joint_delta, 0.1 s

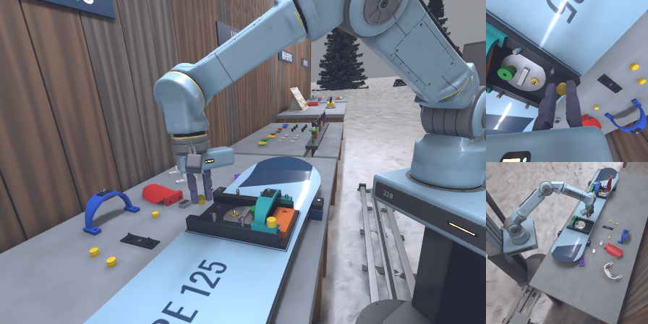R joints -14 54 -32 72 13 74 36, 692 -14 128, 1 8 -100, 98 17 3, 16. Torso joints 568. Base. Camera 715 425 325, -25 -92 -30, -96 28 -7

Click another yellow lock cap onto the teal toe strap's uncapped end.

R503464534544409535357493 B500500500
